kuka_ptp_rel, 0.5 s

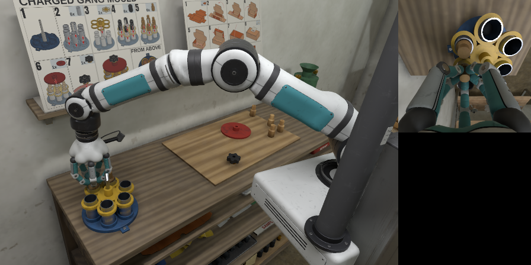R joints -56 57 60 1 62 -85, 447 587 114, 0 2 -100, -77 64 1, 17, tips 0 -16 146, 16 -5 146, 10 14 146, -10 14 146, -16 -5 146. Torso joints 740. Base. Camera -305 629 723, 76 -40 -52, -42 -90 7

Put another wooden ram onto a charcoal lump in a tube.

PTP_REL {A1 0.15, A2 -2.02, A3 0.18, A4 -0.01, A5 1.83, A6 -0.12}
GRIP(29.6)
SET_thumb({thumb_x 0.0, thumb_y -8.5, thumb_z 0.9})
SET_index({index_x 8.0, index_y -2.9, index_z 0.9})
SET_middle({middle_x 6.3, middle_y 8.0, middle_z 1.5})
SET_ring({ring_x -6.3, ring_y 7.1, ring_z 1.5})
SET_little({little_x -9.0, little_y -3.1, little_z 1.4})
